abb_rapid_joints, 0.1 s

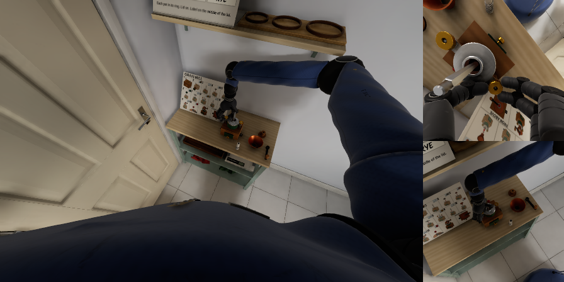R joints 80 17 -104 80 -71 -6 38, 809 -12 136, 0 1 -100, -42 91 1, 19, tips 0 -21 158, 15 23 159, -15 19 159. Torso joints 930. Base. Camera 127 4 930, 51 7 -86, 13 -99 0
MoveAbsJ [80.5,17.1,-104.3,80.1,-71.3,-6.2,38.1], vmax, fine, tool0;
g_MoveTo 18.8;
Set_thumb [0.0,-20.5,158.3];
Set_index [15.2,22.9,159.4];
Set_middle [-15.2,18.7,159.4];
Set_torso [930.0];
Set_base [0.0,0.0,0.0];

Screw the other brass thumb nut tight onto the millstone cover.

MoveAbsJ [83.0,16.4,-108.6,80.6,-68.3,-3.3,16.2], vmax, fine, tool0;
g_MoveTo 20.1;
Set_thumb [0.0,-20.0,157.9];
Set_index [15.2,23.8,159.5];
Set_middle [-15.2,20.1,159.5];
